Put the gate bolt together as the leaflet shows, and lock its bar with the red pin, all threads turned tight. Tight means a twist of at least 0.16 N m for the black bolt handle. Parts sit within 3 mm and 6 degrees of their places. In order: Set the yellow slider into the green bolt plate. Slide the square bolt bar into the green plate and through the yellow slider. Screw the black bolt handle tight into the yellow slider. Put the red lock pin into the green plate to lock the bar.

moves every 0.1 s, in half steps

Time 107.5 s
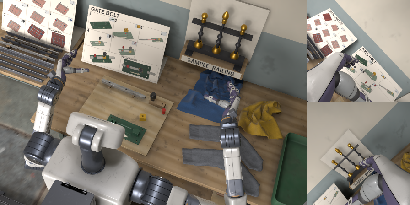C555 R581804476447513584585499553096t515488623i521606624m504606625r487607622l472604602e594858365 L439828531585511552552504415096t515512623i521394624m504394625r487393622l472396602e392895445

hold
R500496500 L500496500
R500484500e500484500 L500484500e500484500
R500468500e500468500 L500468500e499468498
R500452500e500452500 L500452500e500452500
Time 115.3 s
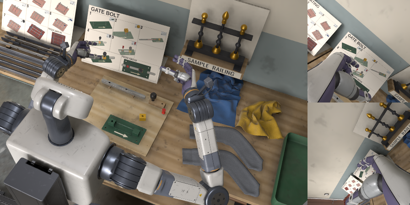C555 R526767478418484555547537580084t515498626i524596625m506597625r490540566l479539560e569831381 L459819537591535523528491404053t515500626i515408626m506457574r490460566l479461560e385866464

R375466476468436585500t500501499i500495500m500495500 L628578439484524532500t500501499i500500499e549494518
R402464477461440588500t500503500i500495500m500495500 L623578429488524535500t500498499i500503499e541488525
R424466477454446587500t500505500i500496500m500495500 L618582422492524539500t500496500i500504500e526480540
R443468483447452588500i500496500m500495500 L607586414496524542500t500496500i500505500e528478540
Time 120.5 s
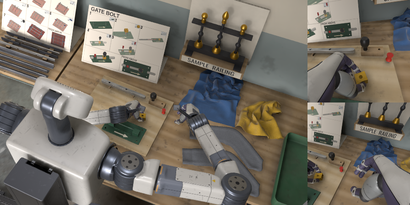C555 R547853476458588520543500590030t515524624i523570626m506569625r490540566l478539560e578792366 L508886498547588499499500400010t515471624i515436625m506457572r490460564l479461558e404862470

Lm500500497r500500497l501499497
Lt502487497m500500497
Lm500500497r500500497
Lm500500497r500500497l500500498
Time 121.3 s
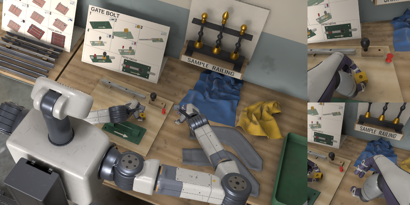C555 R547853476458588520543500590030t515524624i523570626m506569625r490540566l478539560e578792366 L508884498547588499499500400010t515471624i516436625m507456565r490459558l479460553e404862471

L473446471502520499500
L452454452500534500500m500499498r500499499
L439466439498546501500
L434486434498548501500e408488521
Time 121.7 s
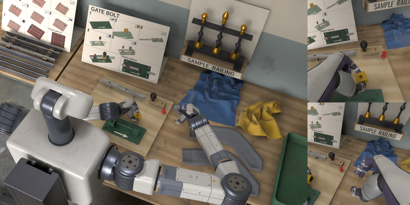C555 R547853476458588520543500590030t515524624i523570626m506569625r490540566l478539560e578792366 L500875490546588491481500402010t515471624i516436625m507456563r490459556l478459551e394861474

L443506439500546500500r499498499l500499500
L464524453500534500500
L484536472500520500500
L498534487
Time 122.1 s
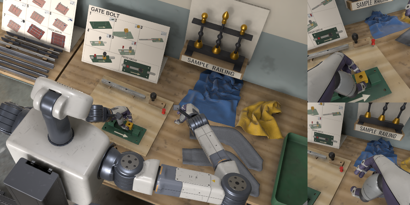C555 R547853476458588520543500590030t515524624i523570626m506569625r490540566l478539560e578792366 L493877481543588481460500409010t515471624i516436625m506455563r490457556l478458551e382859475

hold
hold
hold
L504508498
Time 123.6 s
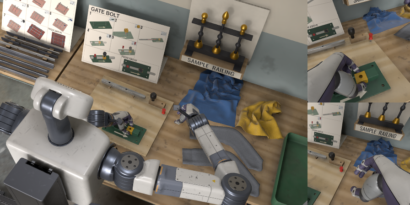C555 R547853476458588520543500590030t515524624i523570626m506569625r490540566l478539560e578792366 L494884479542589481458501409011t516471624i515435625m507455563r490457556l478458551e382861473

Lt500503500i500497500
hold
Lt500503500m500501503r500501502l500501501
Li500499500m500501506r501503503l501502505
R499500503 L498496501i500499500m500500507r500501505l500501503
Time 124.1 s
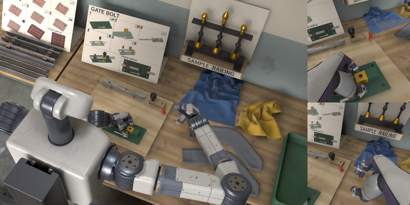C555 R547853476458588520543500590030t515524624i523570626m506569625r490540566l478539560e578792366 L494885479542589481458500409016t515475624i515432625m507456566r490458557l478459553e381861473

R489500514e505492520 L493484504i500498500m500500506r500501503l501501506
R476500529499500498500e508494539 L484468512m500500505r500499505l501501504
R458498550 L470456535r500501505
R443500566498500496500 L457454559i500499500m500500503r500501505l500501502e460464542
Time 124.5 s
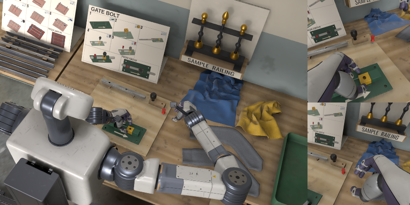C555 R545853479458589520543500590030t515524624i523570626m506569625r490540566l478539560e579791372 L492881480542589481458500409018t515476624i515430625m507457572r490459562l479461558e379859475

R432500580497500495500 L448468585t500495500i500503500m500500501r500501502
R424500591496500493500 L446486604t500501500i500501500m500500501r500500501l500500501
R421500594496500493500 L446498613t500496500i500503500
R421500594497500495500 L447500615t500502500i500499500
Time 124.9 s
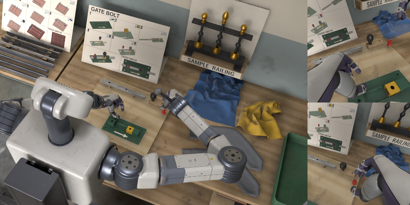C555 R530853496462591518543500590030t515524624i523570626m506569625r490540566l478539560e579794394 L481876499542589481458500409016t515475624i515431625m507457574r490460566l478461559e368850482

R420502592497500495500e471506628 L446500618
R420506592497500495500 L447500615
R424518591499500494500 L447500615
R425534588499500494500 L445500616i500498500e466450526
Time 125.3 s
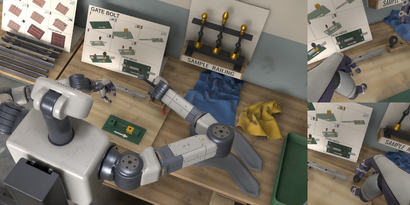C555 R515854513465592516542500591030t515524624i523570626m506569625r490540566l478539560e572796418 L471876520542589481458500409017t515476624i515430625m507457574r490460566l478461560e359841487

R430554581497500495500 L445500616t500496500i500503500
R436566574497500495500e436538592 L447500615500500500500t499500500i500501500
R448576561e441540571 L452500606t500496500i500504500
R459572549501500497500e447542555 L457500594t500502500i499500500
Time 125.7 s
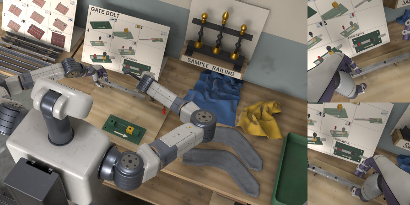C555 R502866527468594514542501591030t515524624i523570626m506569625r490540566l478539560e560803435 L460876542542589480458500409015t515474624i516431625m507457574r490460566l478461560e355833491

R474560533501500497500e461536535 L466500572500500500500
R482544522e471526523 L474500551
R490524512 L486498527
hold
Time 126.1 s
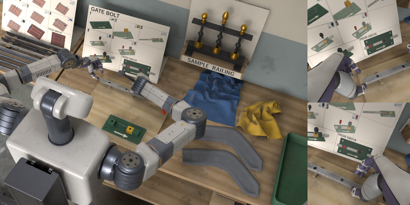C555 R498875532469594514542500591030t515524624i523570626m506569625r490540566l478539560e554808440 L455876553542589480458500409017t515475624i515431625m507457574r490460566l478461560e355830493

hold
hold
hold
hold
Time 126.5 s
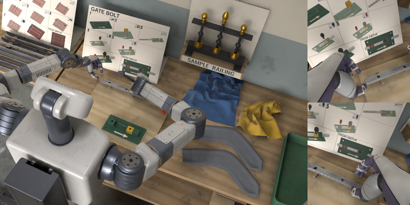C555 R498875532469594515542500591030t515524624i523570626m506569625r490540566l478539560e553808440 L455876553542589480458500409017t515476624i515431625m507457574r490460566l478461560e355830493

R496512502 L507512496
R493524504t500501500i500498500m500499500 L514524493499500498500
R489538505497500499500 L522538489t500494499i501505499m500500499r500500499l500500499
R488544508 L521542492t500497500i500503500m499500500r500500501l501500500
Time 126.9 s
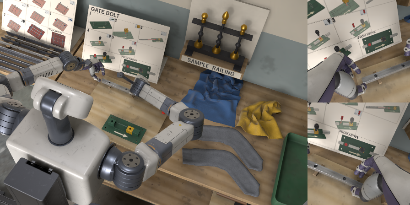C555 R497880533469594514542500591028t515525624i523568626m506568625r490540566l478539560e552811441 L458881551542588480458500409013t515473624i515433625m507457574r490460566l478461559e357832493

R487542509t500507499i500496499m500497499r500500499l501500499 L521540492t501490498i502509498m500500499r500500499l501500499
R489534505t500502500i500498500m500498500 L515530495t500501501i500500501m500500501r500500501l500500501
R493516504t500507499i500495499m500496499 L509518496t500490498i501509498m500500499r500500499l500500499
Rt500499500i500501500m500500501 Lt501481494i502517494m500500497r500500497l500500498
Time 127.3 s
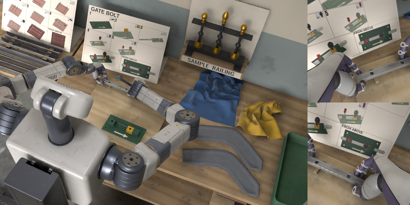C555 R495886534469594514542501591020t515530624i523564625m506565625r490540566l479539559e549815442 L460886550543588480458500409004t515467623i516439624m506457573r490460566l479461559e360835492

R500500500m500501500r500500501 Lt499503501i499497501m500500501r500500501l501500500
Rt500502501i500496501m500496501 Lt500499500i500501500m500500502r500500501l500500501
Rt500503501i500496500m500495500 Lt502484495i503515495m500499500r500500499l500499500
Ri500494500m500495500 Lt504468485i506531485m500500497r500500497l500500497
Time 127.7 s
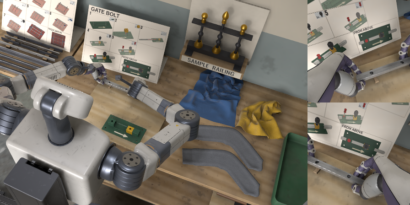C555 R495886534469594514542500591016t515531625i523562626m506562626r490540566l479539559e549815442 L460886550543588480458500409003t515466623i517440624m506456573r490460565l479460558e360835492

Rt500505500i500493500m500494500 Lt504465482i506533482l501500497
R500500500t500501500i500496500m500497500 Li506533482m500500497r500500497l501499498
Rt501516495i499494497m499494497r500500498l500500499 Lt505466483m500500497r500500497l501499498
Rt503530487i498488494m499488493r500500497l500500498 Lm500500497l500500498
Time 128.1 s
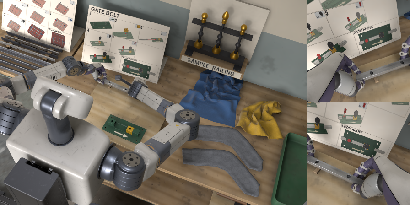C555 R495886534469594514542501591011t515532625i524559625m506559625r490540565l479539559e549815442 L460886550543588480458500409001t515465623i516440624m507456569r490460561l479460555e360835492

Rt504536483i497485493m499486492l500500497 Lm500500497r500500497l500500498
Rt505536482i497483493m499484492r500500497
Rt505536481i497482492m499483491r500500497l501501497 Lm500500497r500499497l500499498
Rt505536481r500500497
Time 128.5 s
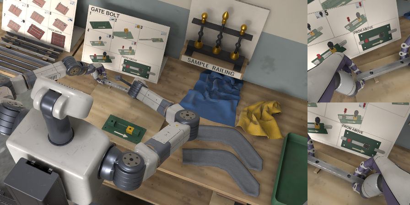C555 R495886534469594514542500591010t515534624i524559625m505559625r490540562l479539556e548815442 L460886550543588480458500409001t515465623i516440624m507456566r490460558l479460553e360835492

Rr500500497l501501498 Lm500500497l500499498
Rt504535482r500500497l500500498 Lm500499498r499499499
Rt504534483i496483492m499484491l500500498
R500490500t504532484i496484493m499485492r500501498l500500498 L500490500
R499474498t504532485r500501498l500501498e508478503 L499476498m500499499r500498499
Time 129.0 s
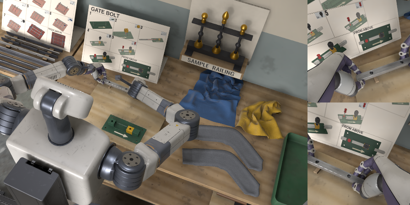C555 R495885534469594514542501591010t515534624i525559625m504559625r490540558l479540552e548815442 L460885550543588480458500409002t515465623i516440624m507455563r490458557l478459551e360835492

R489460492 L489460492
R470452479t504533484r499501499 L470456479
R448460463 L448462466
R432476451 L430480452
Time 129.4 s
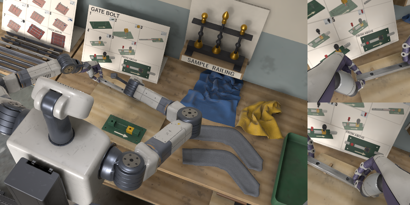C555 R489877530469594514542500591000t515548619i523553623m505551621r490541557l479541551e550811443 L454878546542588480458500409002t515465623i516441624m507455562r490457556l478459551e354832491

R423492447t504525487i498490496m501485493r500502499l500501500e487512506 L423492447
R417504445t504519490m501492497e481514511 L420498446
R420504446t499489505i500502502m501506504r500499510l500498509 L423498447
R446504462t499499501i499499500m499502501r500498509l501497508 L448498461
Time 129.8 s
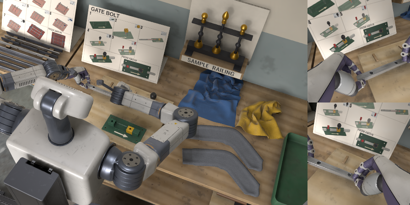C555 R476877520469594514542500591000t517547620i524554624m507551622r490542558l478541553e547814444 L441878537542588481458500409003t517465623i516441624m507455562r490457556l478459551e338826483

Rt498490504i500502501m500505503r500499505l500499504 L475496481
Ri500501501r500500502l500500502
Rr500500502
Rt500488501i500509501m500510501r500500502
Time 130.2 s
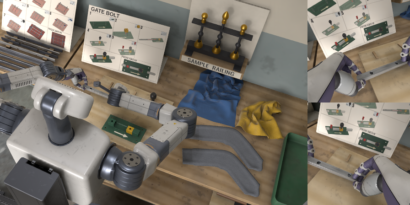C555 R473878518469594514542500591002t515538624i524556625m507555625r490540565l478539559e546815445 L438878535542588480458500409003t517465623i516441624m507455562r490457556l478459551e335823481

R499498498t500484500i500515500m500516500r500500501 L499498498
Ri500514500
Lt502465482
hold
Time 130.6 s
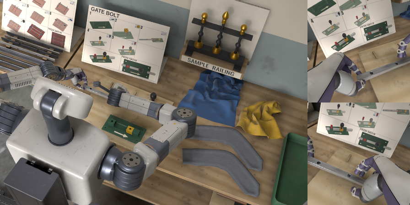C555 R472877518469594514542500591032t515523624i524570626m507571625r490541566l478539559e546815445 L438878535542588480458500409002t517465623i516441624m507455562r490457556l478459551e335823481

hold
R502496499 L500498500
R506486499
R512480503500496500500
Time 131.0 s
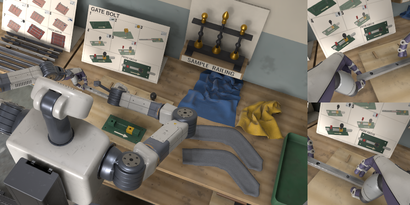C555 R473876518469594514542500591034t515522624i524571626m507571625r490541566l478539559e546814445 L438878535542588480458500409002t516465623i516441624m507455562r490457556l478459551e335823481

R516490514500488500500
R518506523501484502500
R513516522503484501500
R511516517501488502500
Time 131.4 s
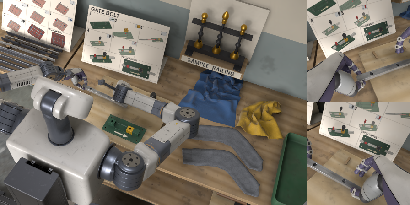C555 R476877522468594511533500594034t515522624i524571626m507571625r490541566l478539559e548813443 L438878535542588480458500409002t515465623i516441624m507455562r490457556l478459551e335823481

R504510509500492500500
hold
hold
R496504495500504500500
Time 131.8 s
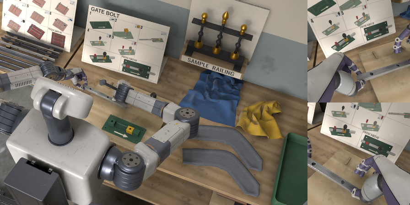C555 R476878523467594510531500595034t515522624i524571626m507571625r490541566l478539559e548813443 L438878535543588480458500409002t515465623i516441624m507455562r490457556l478459551e335823481

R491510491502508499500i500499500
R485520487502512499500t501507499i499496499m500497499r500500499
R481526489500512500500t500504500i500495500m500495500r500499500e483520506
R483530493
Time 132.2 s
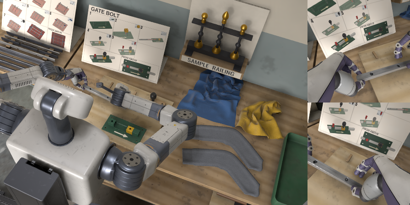C555 R474882521468594513538500593026t515527624i524567625m507568625r490540566l478539559e546816444 L438878535542588480458500409002t515465623i516441624m507455562r490457556l478459551e335823481

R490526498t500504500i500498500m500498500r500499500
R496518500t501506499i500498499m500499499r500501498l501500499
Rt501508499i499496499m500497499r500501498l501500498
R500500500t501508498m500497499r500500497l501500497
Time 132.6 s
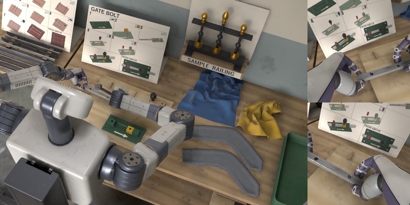C555 R473884520468594513538500592019t515530624i523564625m507565624r490540564l479539558e544818444 L438878535542588480458500409002t515465623i516441624m507455562r490457556l478459551e335823481

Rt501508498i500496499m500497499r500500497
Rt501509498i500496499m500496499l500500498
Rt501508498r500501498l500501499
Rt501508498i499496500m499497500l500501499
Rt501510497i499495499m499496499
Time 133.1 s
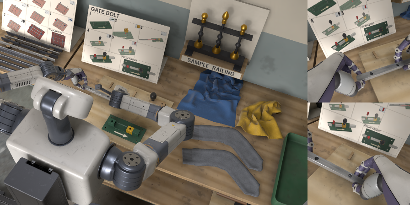C555 R473884520468594513538500592013t515534623i523561625m506562624r490541561l479540555e544818444 L438878535543588480458500409002t515465623i516441624m507455562r490457556l478459551e335823481

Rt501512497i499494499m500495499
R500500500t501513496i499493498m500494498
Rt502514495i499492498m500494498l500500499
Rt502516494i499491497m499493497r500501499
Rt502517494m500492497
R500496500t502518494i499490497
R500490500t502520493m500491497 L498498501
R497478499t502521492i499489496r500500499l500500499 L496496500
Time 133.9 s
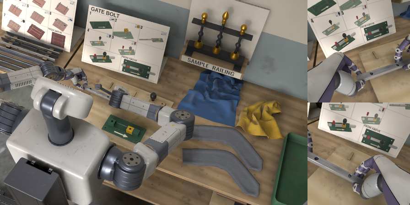C555 R473884520468594513538500592011t515535623i523560625m507561624r490542560l479540554e545818444 L438878535543588480458500409002t515465623i516441624m507455562r490457556l478459551e335823481

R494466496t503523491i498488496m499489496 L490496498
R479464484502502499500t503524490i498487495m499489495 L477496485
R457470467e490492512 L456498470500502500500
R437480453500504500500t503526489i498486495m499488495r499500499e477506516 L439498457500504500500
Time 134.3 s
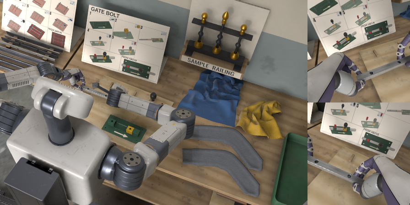C555 R469879518469594514539500592010t515535623i523560625m507560624r490542559l478540554e544816445 L434877533543588480458500409002t515465623i516441624m507455562r490457556l478459551e332820479

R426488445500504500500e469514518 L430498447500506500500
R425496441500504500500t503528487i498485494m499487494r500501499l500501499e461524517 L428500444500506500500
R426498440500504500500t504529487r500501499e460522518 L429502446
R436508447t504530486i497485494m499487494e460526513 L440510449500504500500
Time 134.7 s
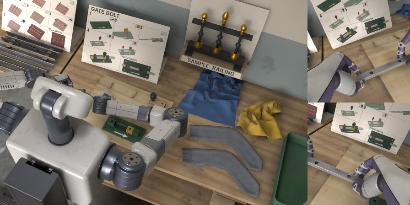C555 R456878507470594515542499591010t515535623i524559625m506560624r490542558l478541553e538820448 L421877523542588479455500411002t516465623i516441624m507455562r490457556l478459551e322806473

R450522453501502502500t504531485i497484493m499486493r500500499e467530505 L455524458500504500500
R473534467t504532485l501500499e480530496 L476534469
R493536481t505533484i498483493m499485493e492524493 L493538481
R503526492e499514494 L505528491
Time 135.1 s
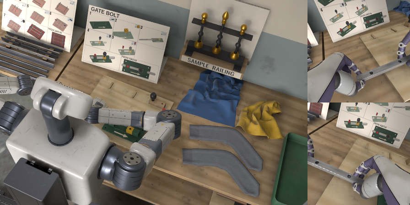C555 R449883500469594515543499590010t515535624i523559625m506560624r490542557l479541552e533825448 L415882516542588479454501411002t515465623i516441624m507455562r490457556l478459551e319801470

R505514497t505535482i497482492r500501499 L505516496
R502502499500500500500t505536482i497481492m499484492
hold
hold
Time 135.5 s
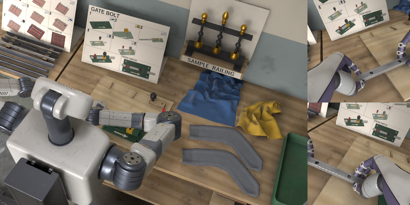C555 R450885500469594515543499590010t515535624i524559625m505560624r490543557l479541552e533826448 L415884516542588479454500411002t515465623i516441624m507455562r490457556l478459551e320803470

R508494494t506536481l500501499 L509498496
R514490489 L518498491
R519490489 L520498490
R512494492 L513500494
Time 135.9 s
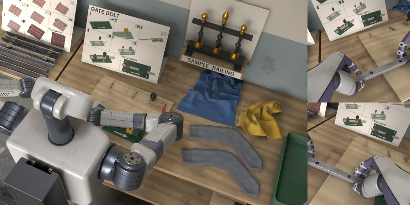C555 R452884498470594515543499590010t515535624i524559625m504559624r490543556l478542551e535826447 L418884515542588479454500411002t515465623i516441624m507455562r490457556l478459551e320805470

R507500496 L507500496
L505502496
R505502497i496480491r500500499 L505502496
R503500496 L505504496
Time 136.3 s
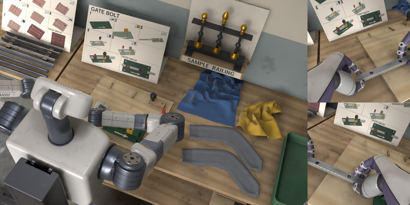C555 R453884498470594515543499590010t515535624i525559625m504559624r490543556l478542551e536826446 L419885514542588479454500411002t515465623i516441624m507455562r490457556l478459551e320806470

R503502496
R503502496 L504504498
R504502498 L504504498
R505500497 L505502497
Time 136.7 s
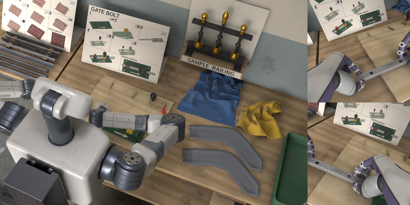C555 R454885497470594515543499590010t515535624i526559625m504559624r490543556l478542551e537826446 L419885514542588479454500411002t515465623i516441624m507455562r490457556l478459551e321807470

R509498496 L509500496
R513498494i494479490 L514496493
R518496491 L517496489
R519494489e518490491 L519494489
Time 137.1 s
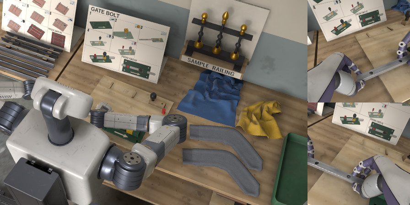C555 R456885497470594515543499590009t516534624i530558625m504559624r490543556l478542551e539826444 L421885513542588479454500411002t515465623i516441624m507455562r490457556l478459551e321809470

Re513490496 L516494492
Rt504536482i490479490m501486493
Rt504535483
Rt505534483i493480490
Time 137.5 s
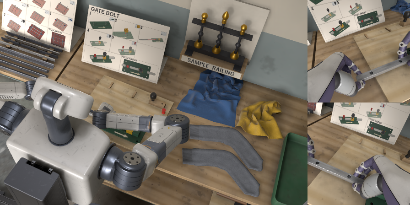C555 R458885496469594515543500590010t515534624i523559625m504559624r490543556l478542551e541825444 L423885512542588479454500411002t515465623i516441624m507455562r490457556l478459551e322810470

Rt506536482i500482492
R499500498t503519493i499491497m501492497
Rt498501500i494500500m499500500
Rt499498500i497502500m499502500
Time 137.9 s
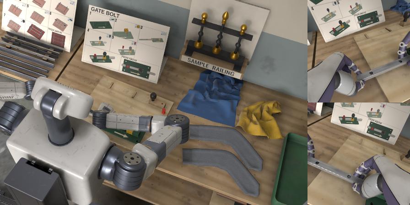C555 R457885496469594515543499590011t515533624i522560625m505560625r490543556l478542551e541825444 L423885512542588479454500411002t515465623i516441624m507455562r490457556l478459551e322810470

Rt500496500i499504500m499504500
Rt500492500i499508500m500508500r500499502l500499501
Rt501492500i501509500m501509500r500497503l501497503
Rt500495500i502504500m502504500r500498506l500499504
